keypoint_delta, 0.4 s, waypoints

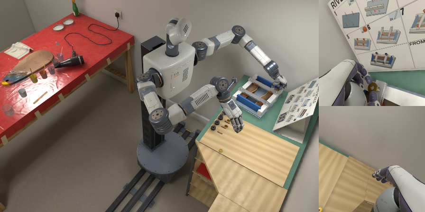R 369 1074 870, 0 100 0, 68 0 -73, 96, tips 15 -12 123, 21 106 124, 4 106 125, -13 107 122, -28 104 102. L 843 1355 1387, -1 100 0, -100 -1 -3, 9, tips 18 -30 106, 18 -63 108, 6 -45 63, -10 -42 56, -22 -42 51. Base. Camera 2296, 1 74 67, 100 -1 0

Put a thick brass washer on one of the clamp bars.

R500500500 L504508503510500501493499500t500497498i501507497m500501500r500501501l500500500 B500500500
